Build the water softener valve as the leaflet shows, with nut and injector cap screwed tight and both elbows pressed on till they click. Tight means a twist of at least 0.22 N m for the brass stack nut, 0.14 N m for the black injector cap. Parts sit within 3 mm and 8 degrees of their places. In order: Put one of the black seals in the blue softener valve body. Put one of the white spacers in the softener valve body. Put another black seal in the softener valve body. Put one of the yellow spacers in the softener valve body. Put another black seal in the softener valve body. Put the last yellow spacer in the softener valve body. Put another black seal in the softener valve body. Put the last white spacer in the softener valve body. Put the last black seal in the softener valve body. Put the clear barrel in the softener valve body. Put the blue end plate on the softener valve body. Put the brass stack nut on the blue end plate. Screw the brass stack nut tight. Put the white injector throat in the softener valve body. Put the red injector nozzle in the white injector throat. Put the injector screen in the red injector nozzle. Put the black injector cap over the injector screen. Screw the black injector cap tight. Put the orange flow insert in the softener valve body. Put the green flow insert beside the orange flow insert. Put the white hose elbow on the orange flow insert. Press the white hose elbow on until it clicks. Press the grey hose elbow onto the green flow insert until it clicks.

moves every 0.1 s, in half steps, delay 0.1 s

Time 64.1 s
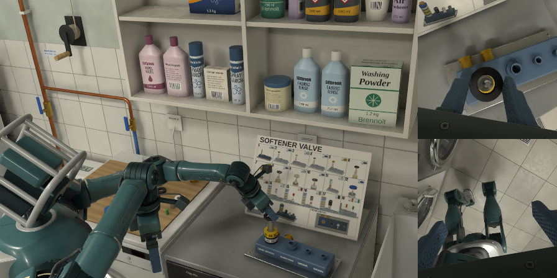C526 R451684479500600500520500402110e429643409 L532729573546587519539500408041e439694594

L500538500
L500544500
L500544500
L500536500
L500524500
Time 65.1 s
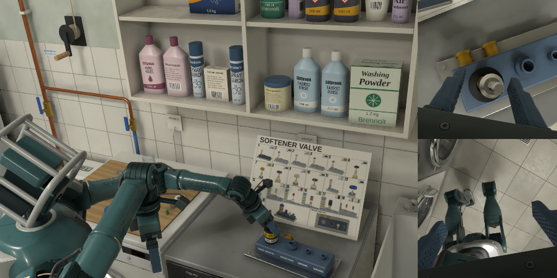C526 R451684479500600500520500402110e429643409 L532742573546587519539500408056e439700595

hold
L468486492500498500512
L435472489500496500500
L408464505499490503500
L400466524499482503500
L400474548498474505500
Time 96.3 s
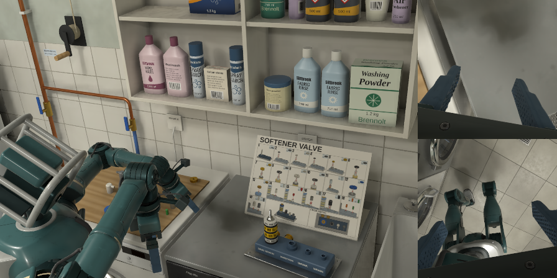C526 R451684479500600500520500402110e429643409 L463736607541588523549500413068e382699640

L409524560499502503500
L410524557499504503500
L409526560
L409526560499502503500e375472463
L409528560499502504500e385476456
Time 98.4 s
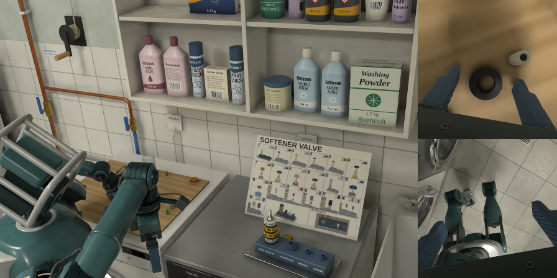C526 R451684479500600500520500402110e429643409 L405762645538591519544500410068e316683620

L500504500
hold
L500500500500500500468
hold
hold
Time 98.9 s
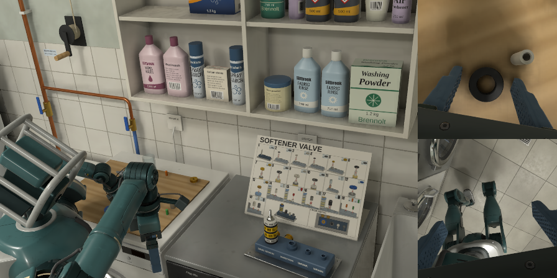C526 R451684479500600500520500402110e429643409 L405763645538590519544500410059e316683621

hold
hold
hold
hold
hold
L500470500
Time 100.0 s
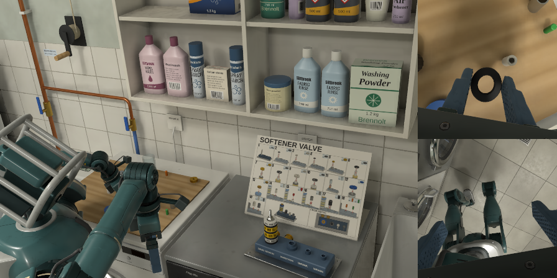C526 R451684479500600500520500402110e429643409 L405748645538590519544500410038e313681617

L583462454500498500500
L590470449500498500500
L594474448500498500500
L594476448500498500500
L596478447500498500500
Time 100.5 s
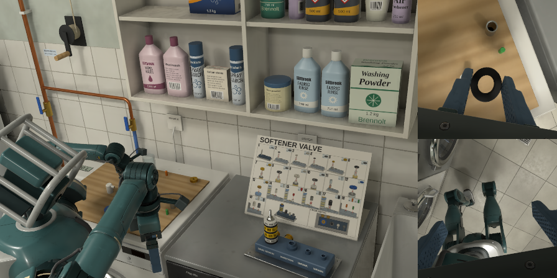C526 R451684479500600500520500402110e429643409 L425738633538591520546500411038e329685630

L596478447500498500500
L595478445500496500500
L595478445
L595480445
L593480446499498498500e631526492
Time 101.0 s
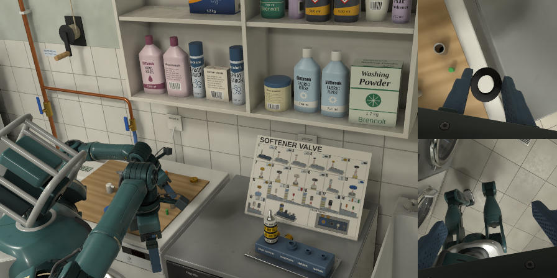C526 R451684479500600500520500402110e429643409 L450732619537591520548500412038e363696641

L593480446
L595480445502498499500
L596482447502498499500
L596482447500498500500
L593482446499498498500
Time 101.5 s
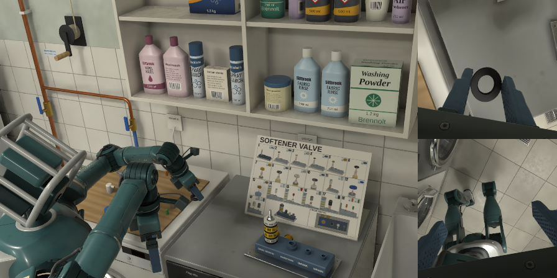C526 R451684479500600500520500402110e429643409 L474727606536591521550500413038e397701636

L595482445499498498500
L595482445
L595482445500498500500
L596484447501496497500
L596484447
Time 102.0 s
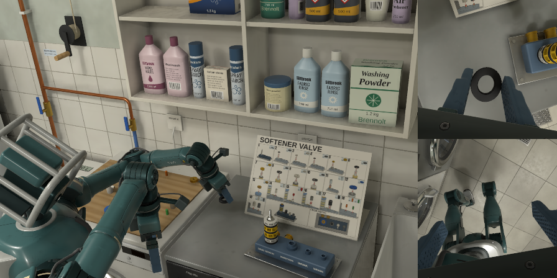C526 R451684479500600500520500402110e429643409 L499722591535591521551500414038e422699620

L596484447499498498500
L594484448
L587488452501498497500
L578492458501498497500
L559504469
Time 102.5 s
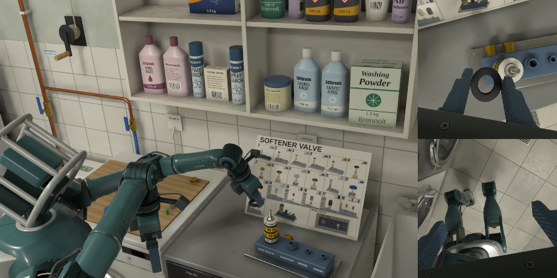C526 R451684479500600500520500402110e429643409 L523718578534591522554500416038e439692596

L538514480
L520514495
hold
hold
hold
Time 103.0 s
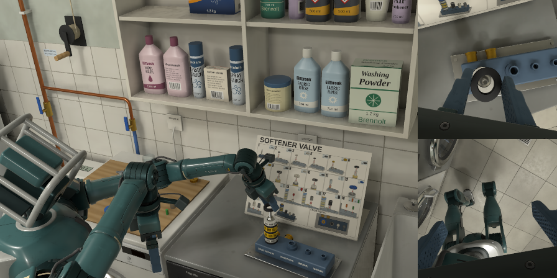C526 R451684479500600500520500402110e429643409 L531720573535591522554500416038e443689583

L500520500
L501540502500498500500
L501544502
L500534500
L499524498
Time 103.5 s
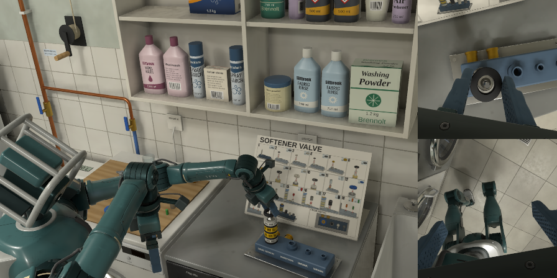C526 R451684479500600500520500402110e429643409 L532726573535591523555500416039e443693584

L500520500
L500514500
L500508500500500500515
hold
hold
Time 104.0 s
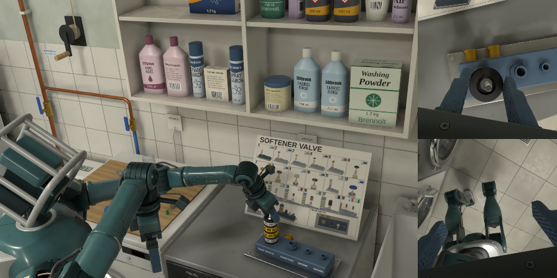C526 R451684479500600500520500402110e429643409 L532731573535591523555500416042e443695585

L500502500
hold
hold
hold
hold
L484476491
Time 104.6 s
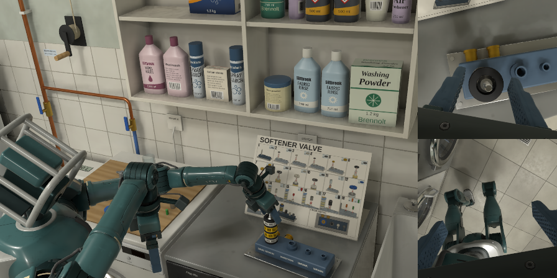C526 R451684479500600500520500402110e429643409 L532731573535591523555500416056e443695585

L465456485500500500522
L444452503
L432468535500496500500
L426484566500494500500
L425496583500494500500
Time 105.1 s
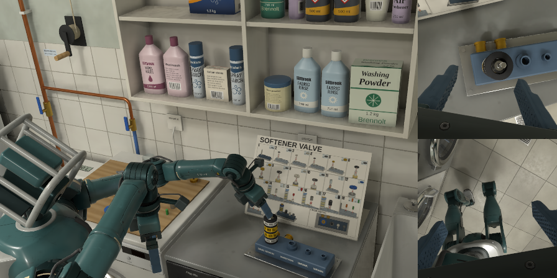C526 R451684479500600500520500402110e429643409 L522723574536591523555500417078e439694596

L425502590500494500500
L426502592502492499500
L426502592502492499500
L426504592500494500500
L427504593500494500500
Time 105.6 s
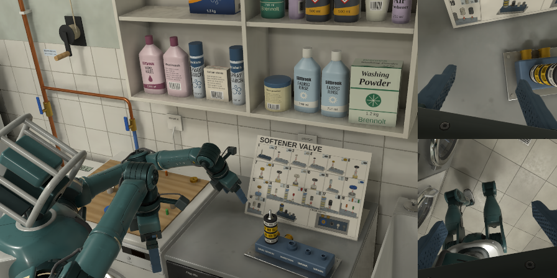C526 R451684479500600500520500402110e429643409 L503722597536590526560500420078e422698619

L429506593500494500500
L430504590502494499500
L428504591503494501500
L429504593502492499500
L431506592500492500500
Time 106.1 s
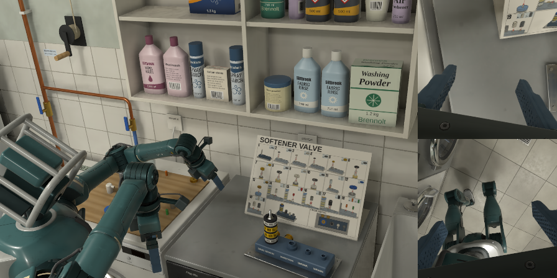C526 R451684479500600500520500402110e429643409 L484723620535589529564500423078e400700634

L431506592500494500500
L431504592502494499500
L428504591502494499500
L430506590502494499500
L431506592500494500500
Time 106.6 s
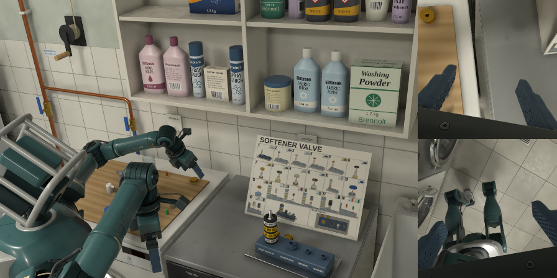C526 R451684479500600500520500402110e429643409 L465724644534588532568500427078e376698641

L431506592500492500500
L429506593502492499500
L429506593502494499500
L429508593502494499500
L431508592501494497500
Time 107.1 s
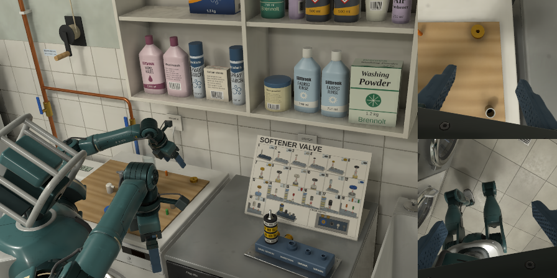C526 R451684479500600500520500402110e429643409 L447726668533588535573500431078e356693641

L431508592501494497500e457492492
L431506592502494499500
L432508592502494499500
L432510590502492499500
L436510584502494499500
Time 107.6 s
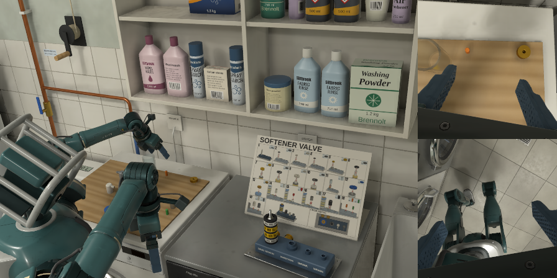C526 R451684479500600500520500402110e429643409 L429728692532587537576500435078e345691638

L445510572502494499500
L455510558
L467510544502496499500
L481508524
hold
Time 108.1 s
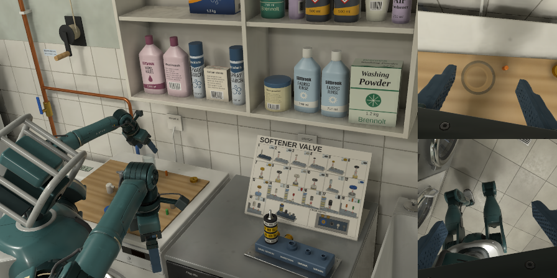C526 R451684479500600500520500402110e429643409 L416731709531586539579500438078e343690637

hold
hold
L501520502
L501540502
L503552501
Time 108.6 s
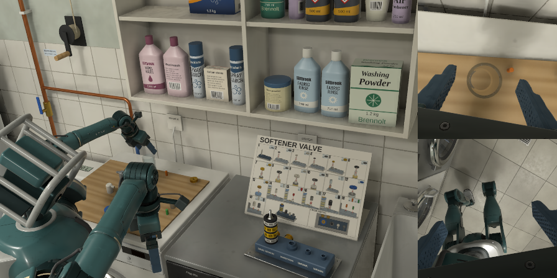C526 R451684479500600500520500402110e429643409 L415734711531586540579500439078e343690637

L503550501
L500542500
L498532501
L500518500
hold
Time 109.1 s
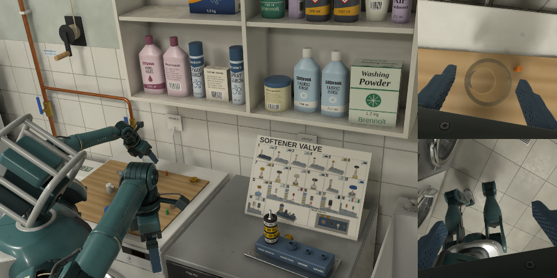C526 R451684479500600500520500402110e429643409 L415745711531586540579500439078e344690637

hold
L500500500500500500471
hold
hold
hold
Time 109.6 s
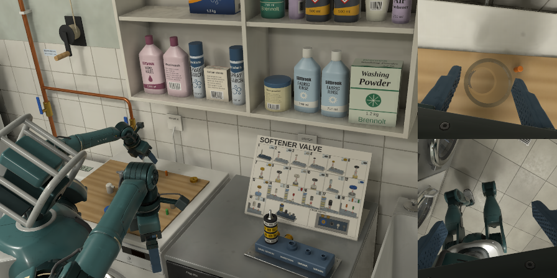C526 R451684479500600500520500402110e429643409 L415745711531586540579500439062e344690637

hold
hold
hold
L500500500500500500494
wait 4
L507476491
L517452481500502500500
L536446458500506500500
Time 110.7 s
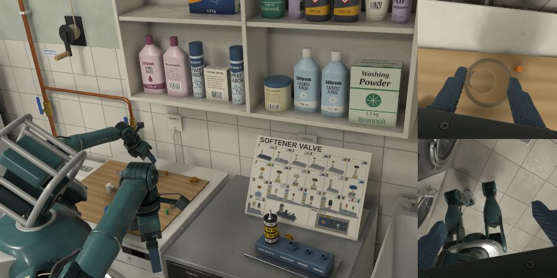C526 R451684479500600500520500402110e429643409 L416744710531586540579500439053e344690637

L555458434500508500500e501508502
L567468419500508500500
L571468418500508500500
L570472416500510500500
L571472413500510500500
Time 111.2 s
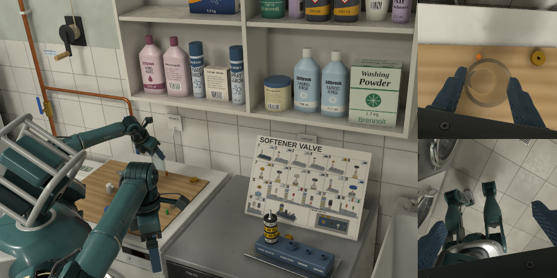C526 R451684479500600500520500402110e429643409 L429733694533586538575500434053e345691638

L571474413498510501500
L572474415498508501500
L572474415500510500500
L570474416500510500500
L570474416499510498500
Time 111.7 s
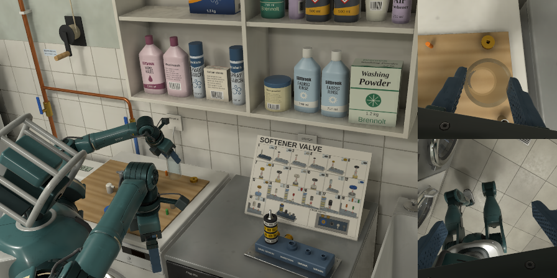C526 R451684479500600500520500402110e429643409 L448726672536586535570500428053e355693640

L572476415499508498500
L572476415500508500500
L571476413500510500500
L571474413500510500500
L570476416500510500500
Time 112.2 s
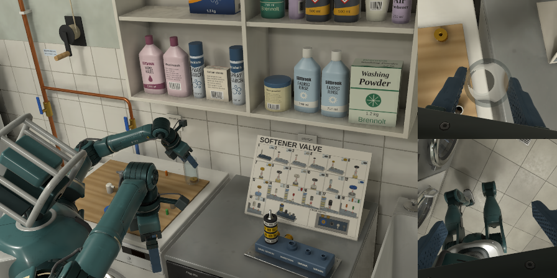C526 R451684479500600500520500402110e429643409 L466719650539586532564500423053e374697641

L572476415500510500500e589494482
L572476415500510500500e585490477
L570476416499508498500e585490470
L570478414499508498500e585492464
L570478414500510500500e585492458
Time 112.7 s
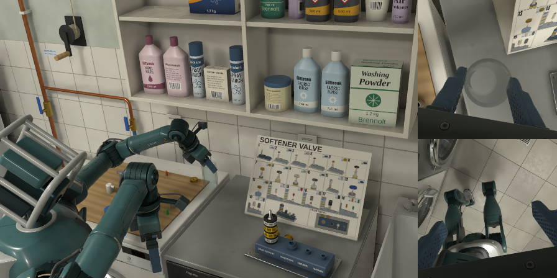C526 R451684479500600500520500402110e429643409 L485713628541586529557500418053e397696636

L570478414500510500500e586488449
L571478413500510500500e582486444
L572478415499510498500e573480443
L572478415499510498500
L571478413499508498500
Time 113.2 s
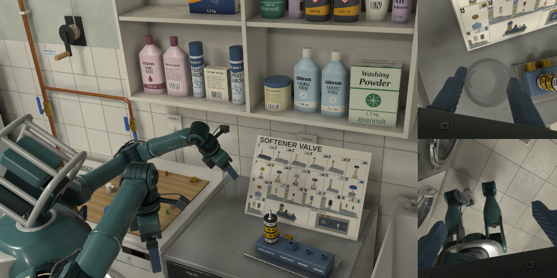C526 R451684479500600500520500402110e429643409 L503707606543587525550500413053e419693622

L570480414502508499500
L571478413502510499500
L570480414499510498500
L567484419499508498500
L557498433499508498500
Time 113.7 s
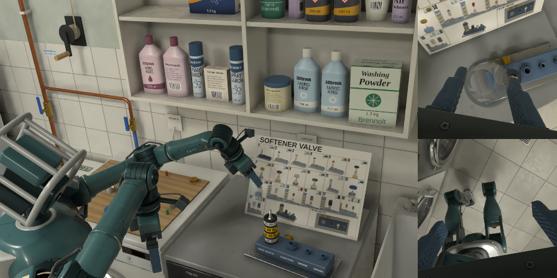C526 R451684479500600500520500402110e429642409 L522702583545587521543500409053e435686602

L542514449
L523534475
L507544491500502500500
L501532502
hold
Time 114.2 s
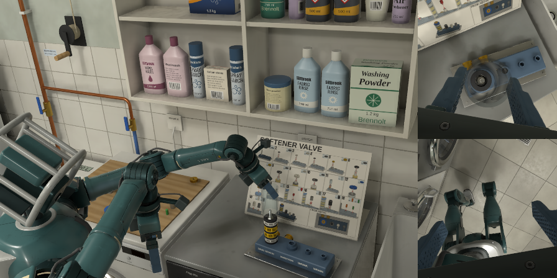C526 R451684479500600500520500402110e429642409 L531707572546587519539500408053e441686590

hold
hold
L500500500
L500502500
L500504500
L500508500502498499500
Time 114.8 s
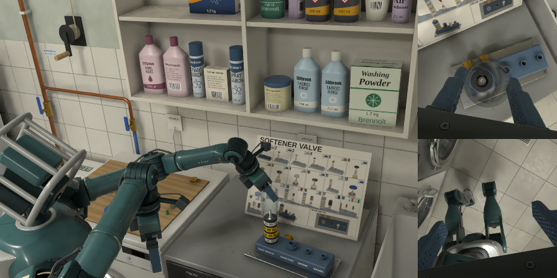C526 R451684479500600500520500402110e429642409 L531709573546587519539500408053e441686590

L500512500
L500512500500500500500
L498510501
L498510501
L499512498
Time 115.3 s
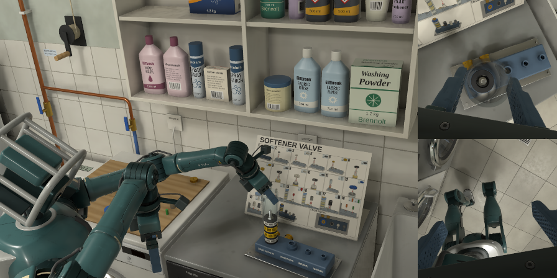C526 R451684479500600500520500402110e429642409 L531711573546587519539500408053e440688591

L502512499
L500510500
hold
hold
L500500500
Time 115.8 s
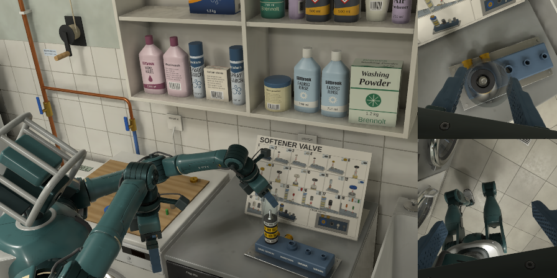C526 R451684479500600500520500402110e429642409 L531714573546587519539500408053e440690592

hold
L500504500
L500520500
L500538500
L500550500
L500554500
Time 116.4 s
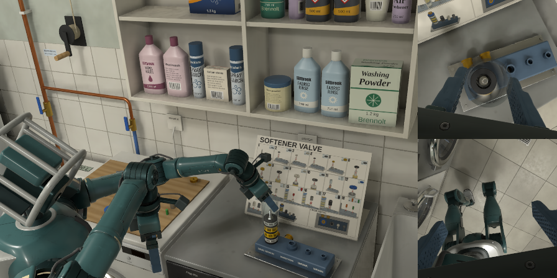C526 R451684479500600500520500402110e429642409 L531719573546587519539500408053e440692592

L500554500
L500552500
L500546500
L500538500
L500522500
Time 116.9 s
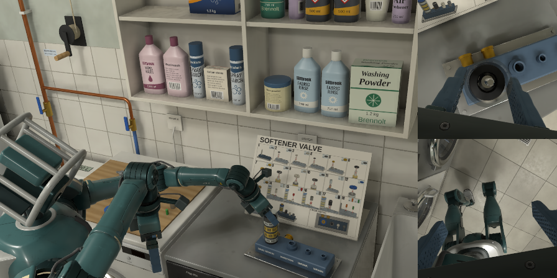C526 R451684479500600500520500402110e429642409 L531733573546587519539500408053e439699594

L500510500500500500513
hold
hold
L500500500
hold
